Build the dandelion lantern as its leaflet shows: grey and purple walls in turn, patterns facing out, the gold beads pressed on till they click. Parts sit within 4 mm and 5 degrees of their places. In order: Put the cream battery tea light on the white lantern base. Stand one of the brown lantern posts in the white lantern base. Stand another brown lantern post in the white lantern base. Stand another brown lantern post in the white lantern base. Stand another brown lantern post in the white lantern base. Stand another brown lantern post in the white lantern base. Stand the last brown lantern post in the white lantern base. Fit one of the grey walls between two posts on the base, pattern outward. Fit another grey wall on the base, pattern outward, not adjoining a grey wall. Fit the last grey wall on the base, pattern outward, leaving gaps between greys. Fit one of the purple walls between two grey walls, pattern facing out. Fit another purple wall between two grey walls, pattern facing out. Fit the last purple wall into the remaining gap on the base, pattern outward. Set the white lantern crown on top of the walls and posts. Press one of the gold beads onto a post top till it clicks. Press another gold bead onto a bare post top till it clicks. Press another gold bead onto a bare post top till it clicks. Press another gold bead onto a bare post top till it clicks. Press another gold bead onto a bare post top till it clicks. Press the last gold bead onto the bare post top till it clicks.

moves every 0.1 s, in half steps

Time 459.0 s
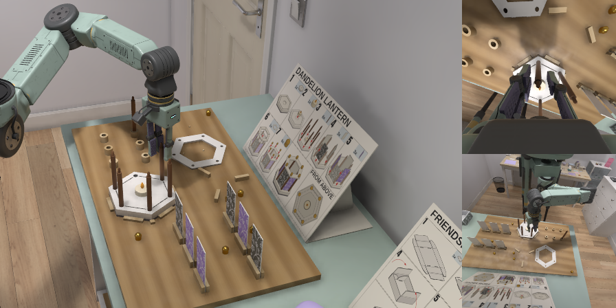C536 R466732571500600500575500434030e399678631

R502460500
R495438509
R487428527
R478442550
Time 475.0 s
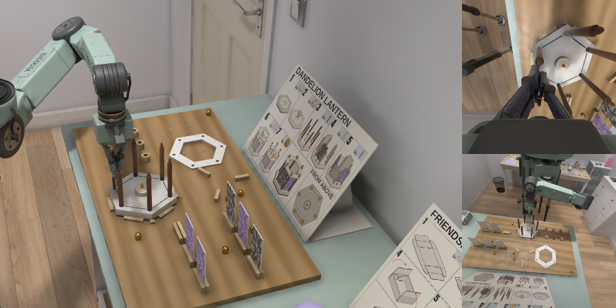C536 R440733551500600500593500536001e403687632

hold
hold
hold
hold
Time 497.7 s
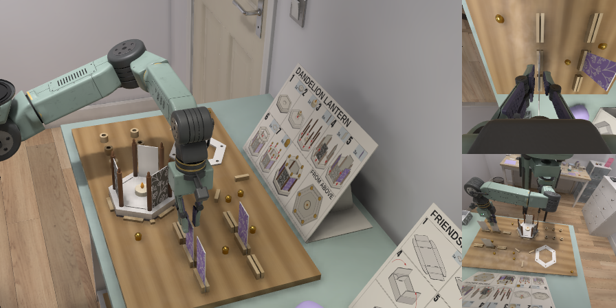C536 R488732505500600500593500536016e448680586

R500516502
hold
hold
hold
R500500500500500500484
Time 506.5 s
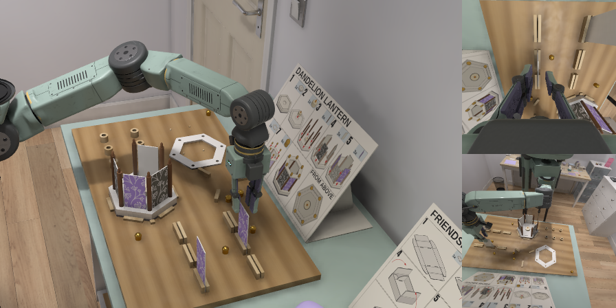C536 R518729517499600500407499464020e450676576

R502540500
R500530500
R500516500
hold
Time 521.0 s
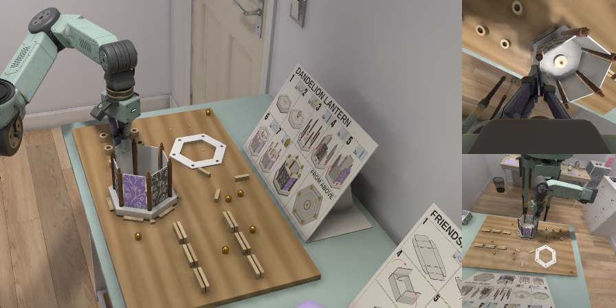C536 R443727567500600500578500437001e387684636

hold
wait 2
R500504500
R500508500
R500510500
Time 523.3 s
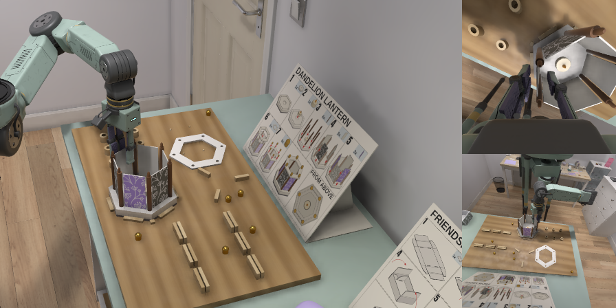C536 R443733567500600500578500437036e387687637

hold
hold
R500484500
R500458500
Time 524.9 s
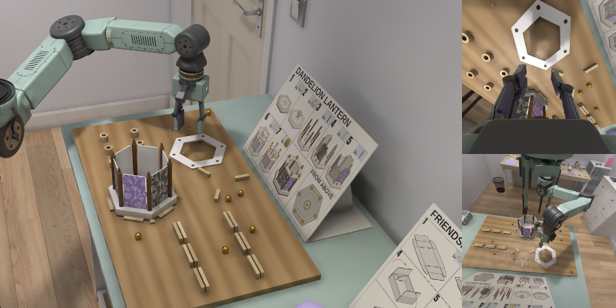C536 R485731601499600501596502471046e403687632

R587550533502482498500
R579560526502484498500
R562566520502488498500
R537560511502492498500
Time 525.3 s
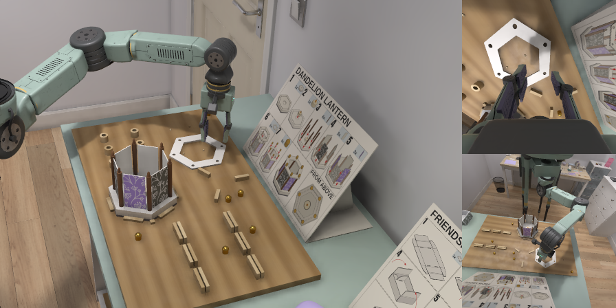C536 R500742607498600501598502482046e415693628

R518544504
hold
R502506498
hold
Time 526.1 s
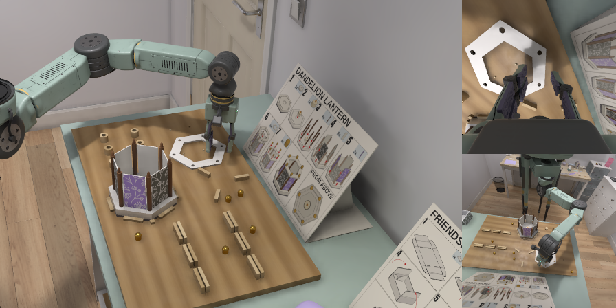C536 R503751609499600503599501485045e416697628

R500526502
R500518500
R500512500
R500506500
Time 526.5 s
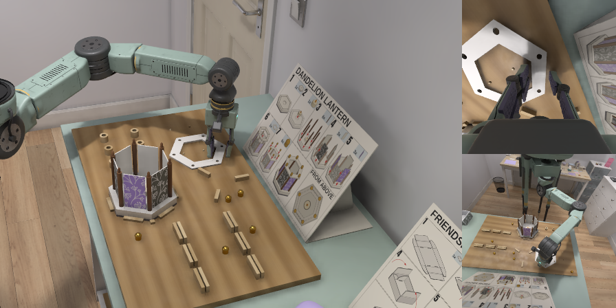C536 R504757609499600503599501485038e416699628

hold
hold
R500502500500500500462
hold
hold
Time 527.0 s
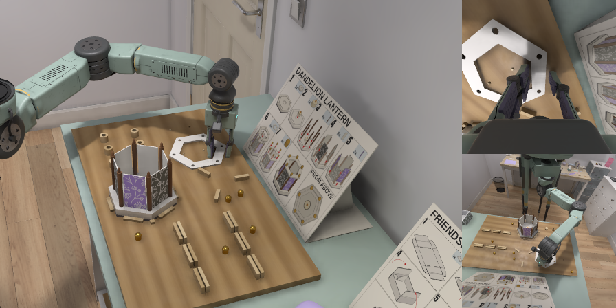C536 R503757609500600503599501484035e416699628

hold
hold
hold
hold
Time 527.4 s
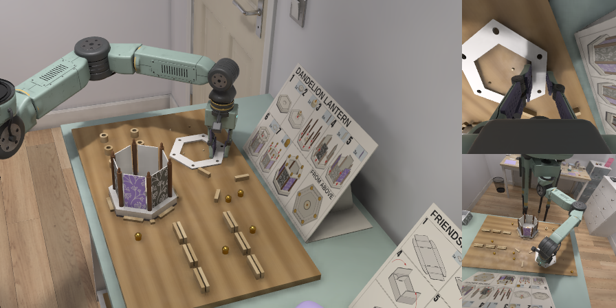C536 R503757609500600503599501484025e416699628

hold
R500486500
R500458500
R497428496
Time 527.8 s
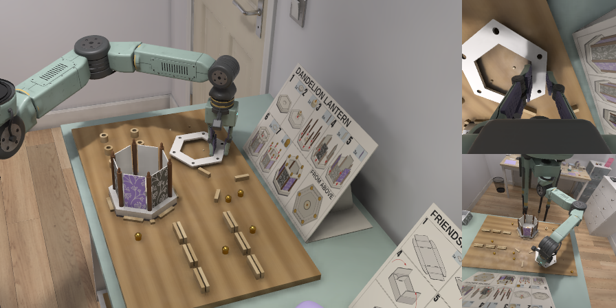C536 R504753609500600503599501485025e416697628

R492408487500504502500
R483402472500508502500
R474406452500512500500
R465420439500514500500
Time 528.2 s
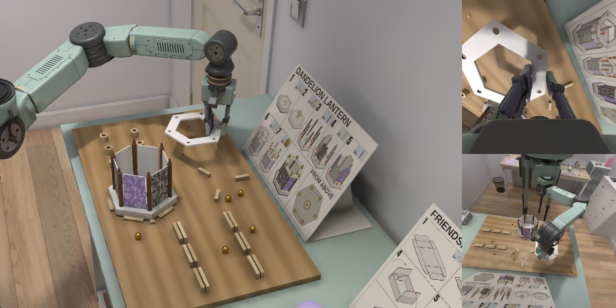C536 R500733603500600503598501479025e414687626

R458432430498516502500
R453444424498518502500
R452452419498520502500
R450458413498522502500
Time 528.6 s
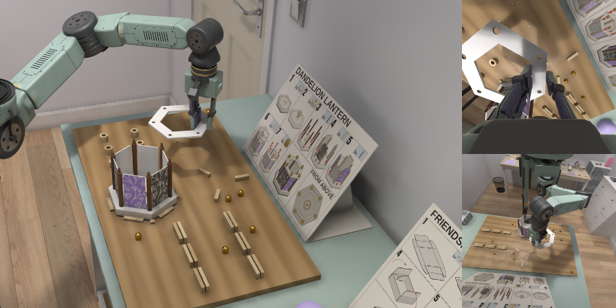C536 R490720587500600503594501466025e412680625

R447464411498522502500
R447472409498522500500
R447480409496522501500
R445488406496522501500
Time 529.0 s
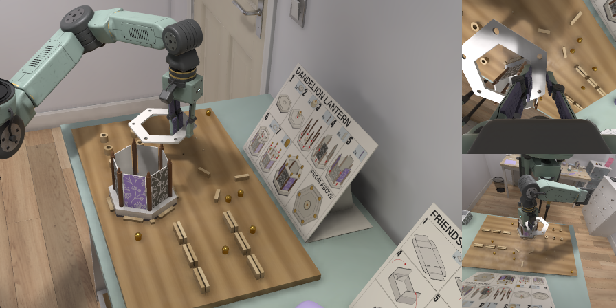C536 R480713570501600502588500453025e412676623

R445498406498522502500
R452512415498520502500
R464530435498516502500
R477538459498510502500
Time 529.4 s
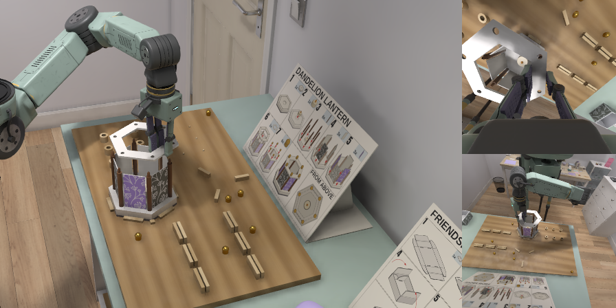C536 R468715549501600501579500438025e416675620

R490534483
R499524496
hold
hold
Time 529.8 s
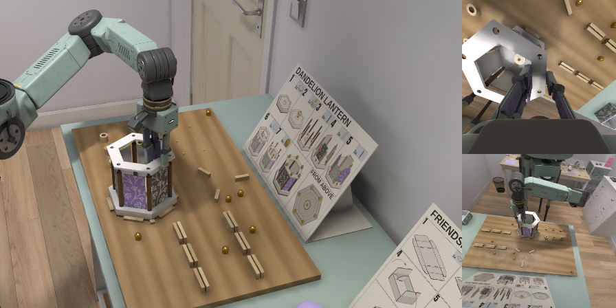C536 R467721547500600500578500437025e417677621

R500500500
hold
R500502500
R500506502
R500508502
R500510500
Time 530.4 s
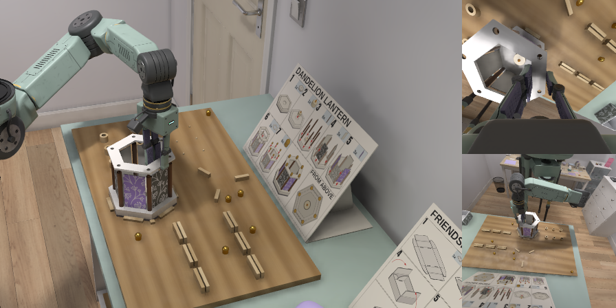C536 R467722547500600500578500437025e417678621

R500510500
R500512500
R500514500
R500514500
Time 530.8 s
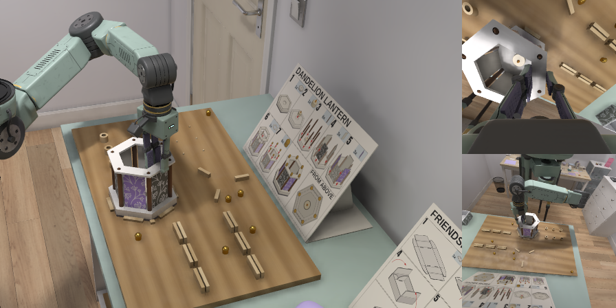C536 R467724547500600500578500437025e418679622

R500508500
hold
hold
R500504500500500500515
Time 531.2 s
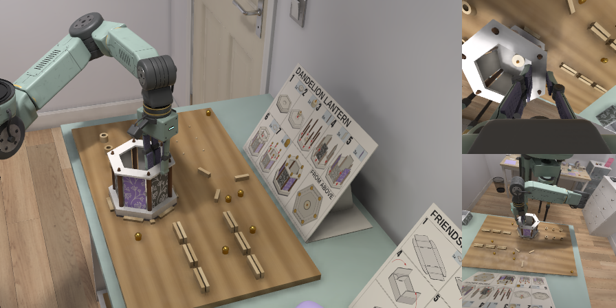C536 R467725547500600500578500437025e418679622

hold
hold
hold
R500498500
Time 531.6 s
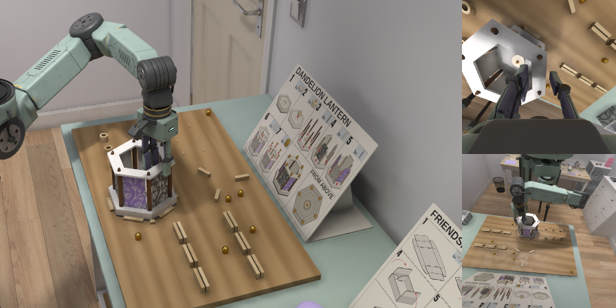C536 R467726547500600500578500437040e418680622

hold
R499484496
R496460487
R487454462
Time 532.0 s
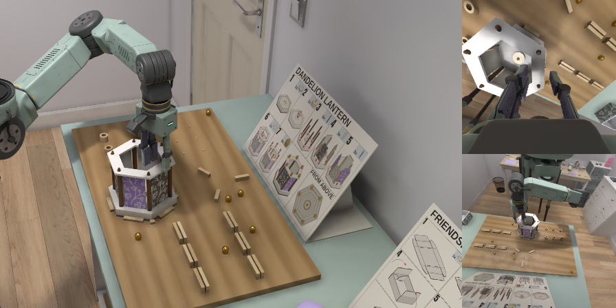C536 R466720545500600500578500437040e418677621

R473472428
R465498407
R464522403e555496450
R468550417e560526459
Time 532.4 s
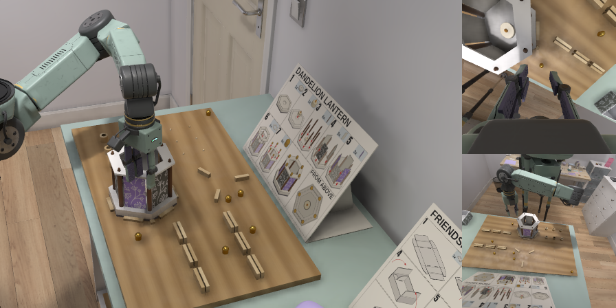C536 R459721526501600501578500437040e427673611

R480578447e545540475
R489596472
R497600490
R500588498
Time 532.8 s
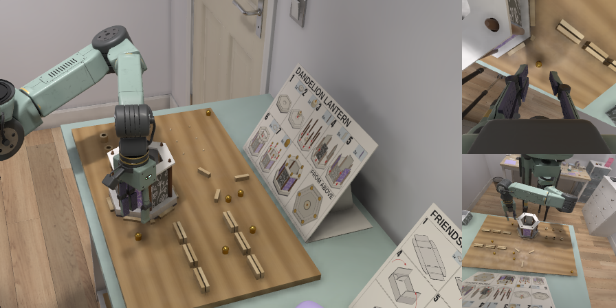C536 R457739520500600501578500437040e434681608

R500560500
R498532500
R500512502
hold
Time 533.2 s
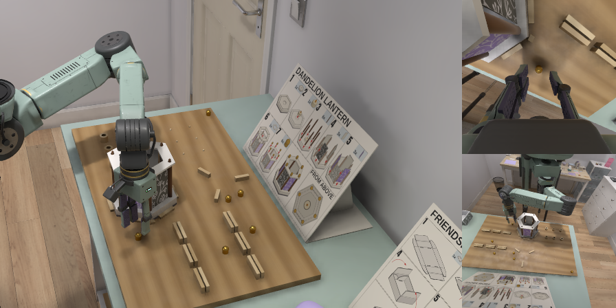C536 R457748520500600500578500437040e435685608

hold
hold
R500514500500500500486
R500528500
R500532500
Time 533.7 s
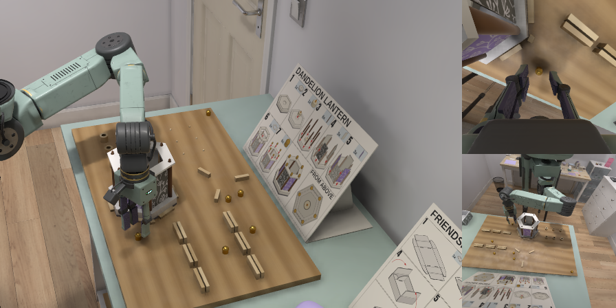C536 R457750520500600500578500437039e436686608

R500528500
R500520500
R500512498
R500506500
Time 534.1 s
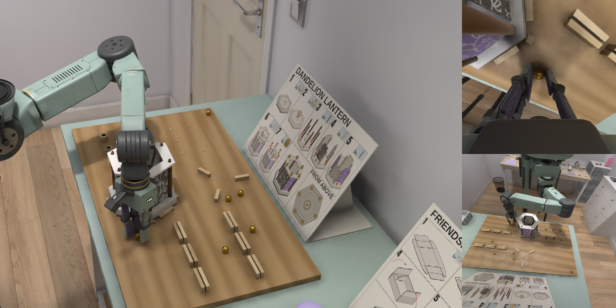C536 R457756520500600500578500437026e437688608

R500502500
hold
hold
R500500500500500500487
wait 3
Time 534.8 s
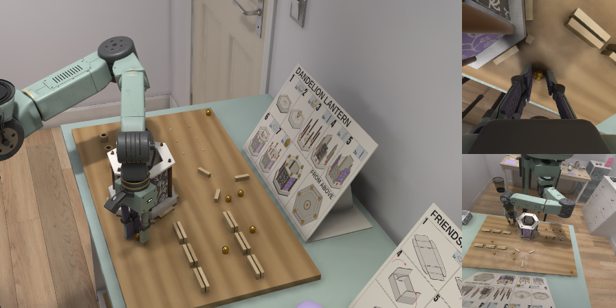C536 R457756520500600500578500437026e437689608

hold
hold
hold
hold
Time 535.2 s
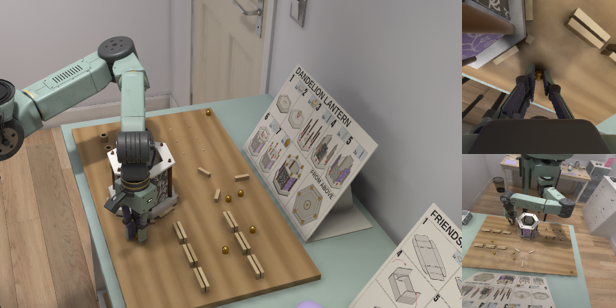C536 R457756520500600500578500437015e437689608

R500484500
R500456500
R500426500
R500406502
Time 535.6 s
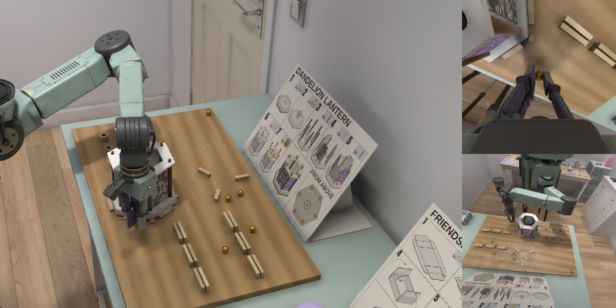C536 R457747520501600500578500437014e435684608

R501396508
R506394519
R509404537
R515410556
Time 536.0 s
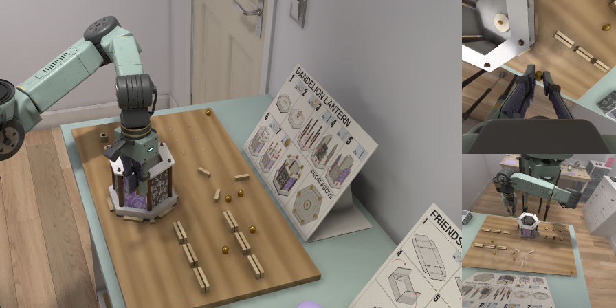C536 R458722526501600500578499437014e429676610

R518436569
R519470575
R514500562
R508522531
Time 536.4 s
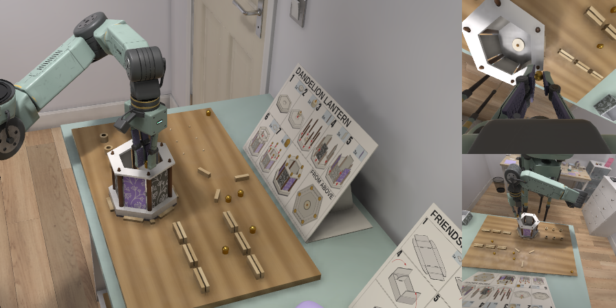C536 R461716539500600499578499437014e422677618

R503524506
R500514500
hold
hold
hold
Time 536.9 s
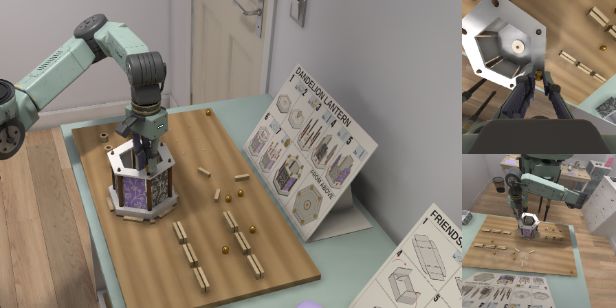C536 R461720540500600500578500437014e421679619

R500504500500500500493
R500510500500500500493
R500514500500500500493
R500516500
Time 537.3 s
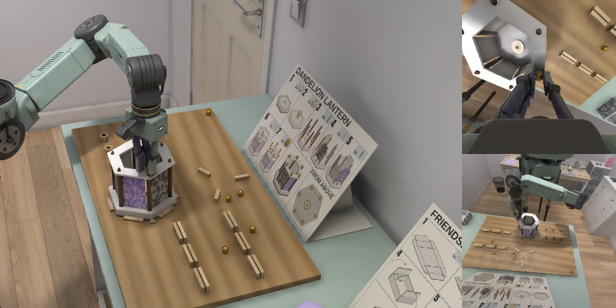C536 R461721540500600500578500437014e422679619

R500516500
R500516500
R500520500
R502524502
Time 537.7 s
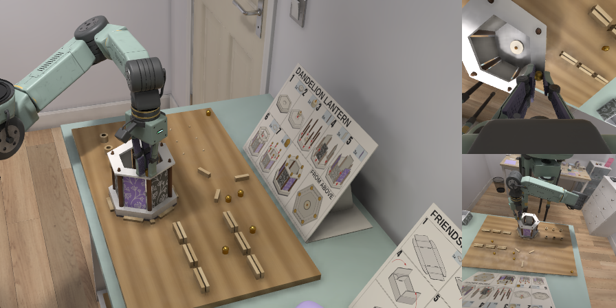C536 R461723540501600500578499437013e422680619

R500524502
R500522502
R500512502
R500502502
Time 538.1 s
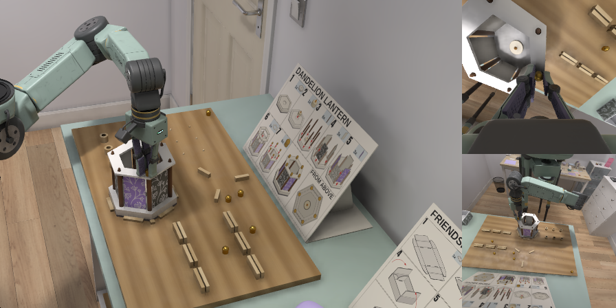C536 R462723540501600500578499437013e421681619

R500496502
R500490500
hold
hold
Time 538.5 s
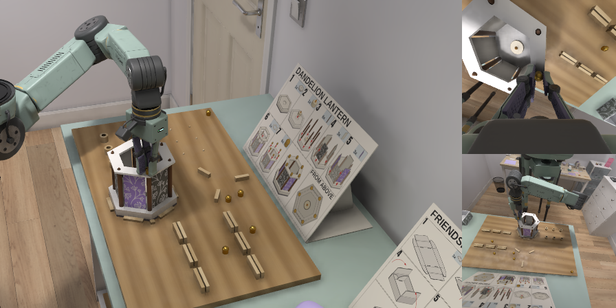C536 R462722540501600500578499437013e421680619

hold
R500506500
R498510500
R498508500
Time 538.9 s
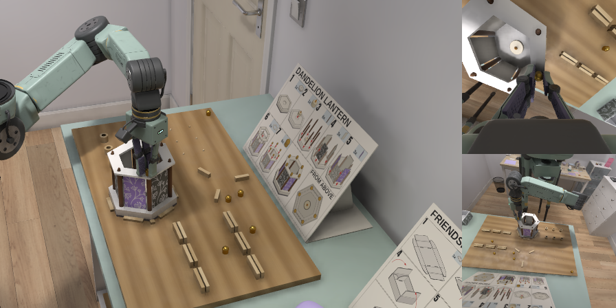C536 R462723540501600500578499437013e422680619

hold
R500502502
hold
R500502500500500500521
R500502500
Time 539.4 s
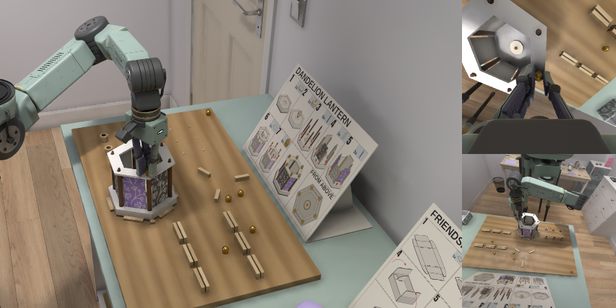C536 R462723540501600500578499437016e421681619

hold
hold
hold
hold
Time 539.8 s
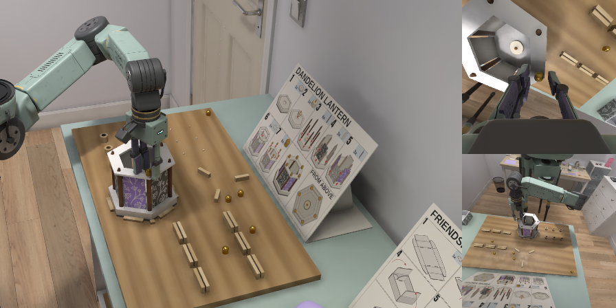C536 R462723540501600500578499437034e421681619

R500496500
R500472500500498500500
R506450503500492500500
R525458509500466500500
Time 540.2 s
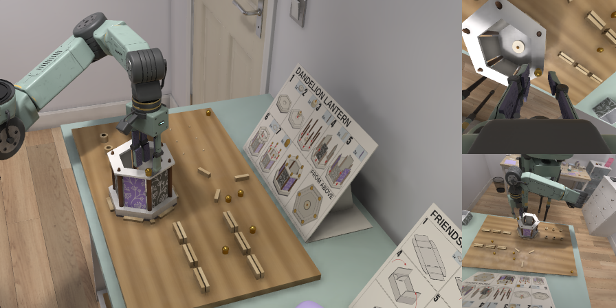C536 R463716541501600500582499442034e421678618

R544478516500436502500
R554498521500424502500
R556506521500420500500
R556510521500420498500e509498491
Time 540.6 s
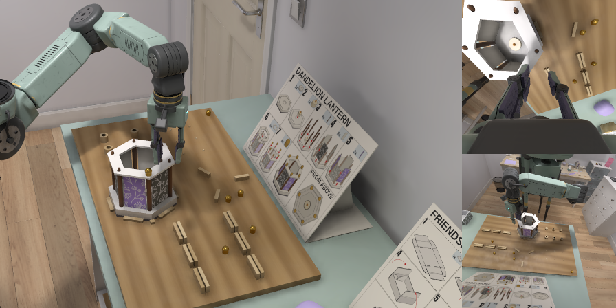C536 R473716544499600500599500488034e420671616

R554514521500422498500e517512494
R556520521500420500500e513502492
R554522521500422500500e511496489
R554524521502422498500e521518493
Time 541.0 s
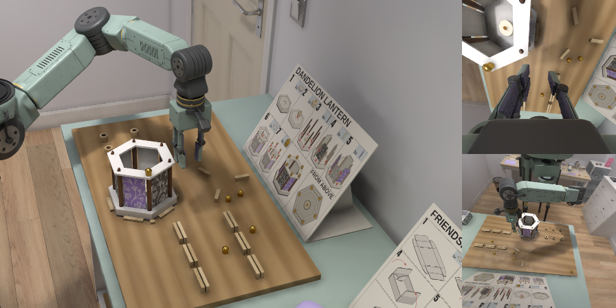C536 R485719549499600500588501547034e423672614

R554528521502420498500e523524493
R554532521500420498500e518510488
R552534521500422498500
R554542521500420498500
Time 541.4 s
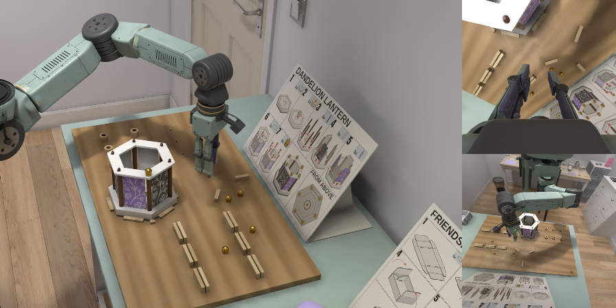C536 R497726554500600500547500588034e428675611

R556550521500422500500
R552564521500424500500
R546576518500432498500
R531572512500454498500
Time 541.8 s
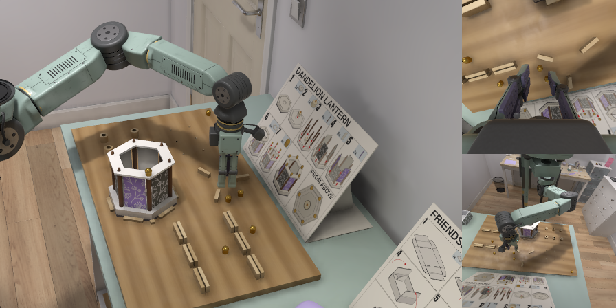C536 R509742559499600500487500599034e433679608

R518560504500476498500
R506532501500492498500
R500510500
hold
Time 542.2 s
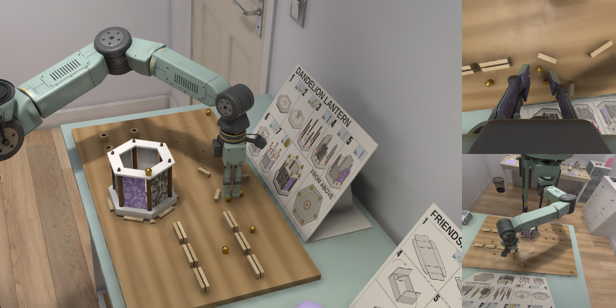C536 R510748559500600500481500598034e435683608

hold
R500512500500500500492
R500526500
R500534500
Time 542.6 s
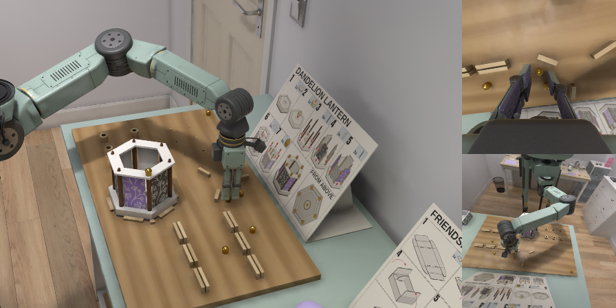C536 R510752559500600500481500598027e435684608

R500530502
R500520500
R500512500
R500506500
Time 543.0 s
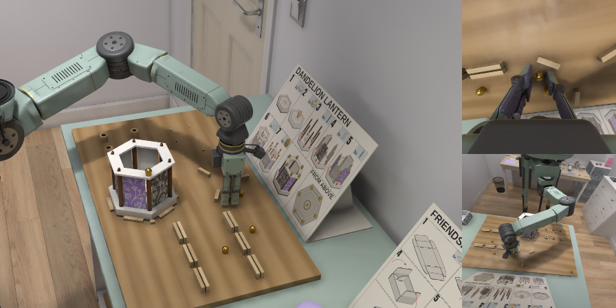C536 R510756559500600500481500598027e435686609

hold
hold
R500500500500500500487
hold
hold
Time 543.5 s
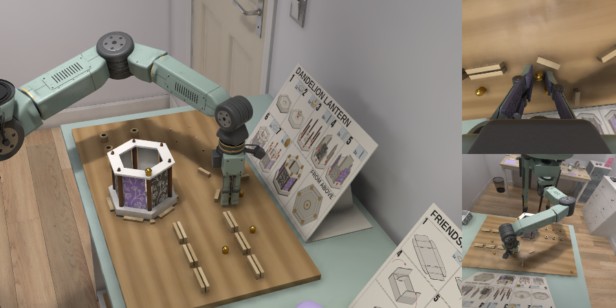C536 R510756559500600500481500598020e435686609

hold
R500496500500500500497
R498474500
R496448500
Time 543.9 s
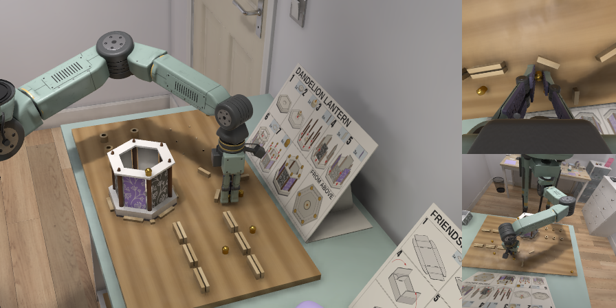C536 R510754559500600500481500598014e435685609

R486424498500500500496
R474412497500500500508e479472509
R456414495e473482519
R442420493e467474520
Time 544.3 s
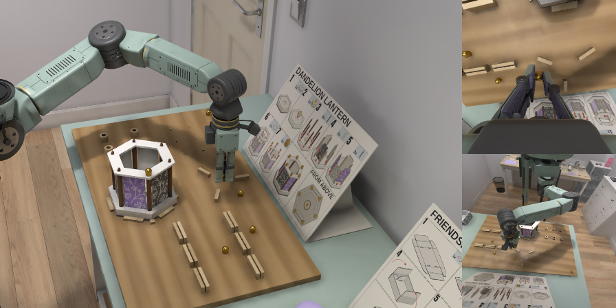C536 R504736558501600500481500598014e430679611

R431430491e461470521
R423436490e465490526
R417444490e462494529
R415454489e459484525
